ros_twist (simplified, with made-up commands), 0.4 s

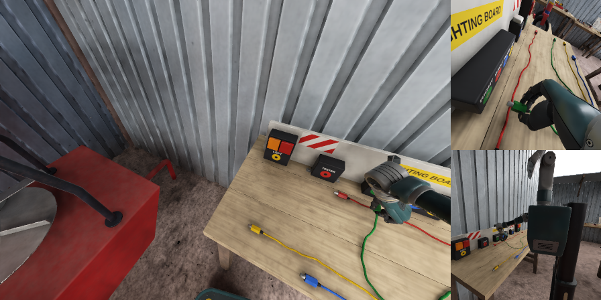R 508 -475 44, 23 -1 -97, -43 -90 -9, 13, tips 15 33 124, 23 62 125, 6 59 124, -10 43 56, -22 41 51. Base. Camera 132 13 622, 68 16 -71, 22 -97 0

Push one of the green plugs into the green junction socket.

twist: {linear: {x: 0.055, y: -0.023, z: -0.001}, angular: {x: 0.00, y: 0.00, z: 0.00}}
gripper: {position: 0.000}
thumb: {thumb_x: 0.000, thumb_y: 0.000, thumb_z: 0.000}
index: {index_x: 0.000, index_y: 0.000, index_z: 0.000}
middle: {middle_x: 0.000, middle_y: 0.000, middle_z: 0.000}
ring: {ring_x: 0.000, ring_y: 0.000, ring_z: 0.000}
little: {little_x: 0.000, little_y: 0.000, little_z: 0.000}
cmd_vel: {linear: {x: 0.000, y: 0.000}, angular: {z: 0.000}}
